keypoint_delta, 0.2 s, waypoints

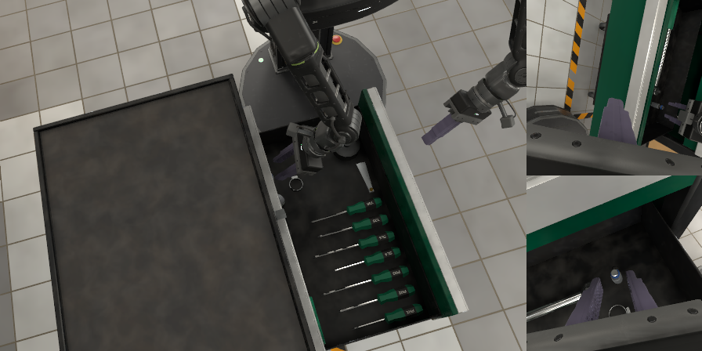R -23 1194 462, -57 82 -6, -10 0 100, 38. L 353 1136 510, -60 74 -29, -74 -66 -16, 0. Camera 1954, -5 94 35, 100 6 0

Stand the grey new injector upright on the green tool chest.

R479529499 L500500500
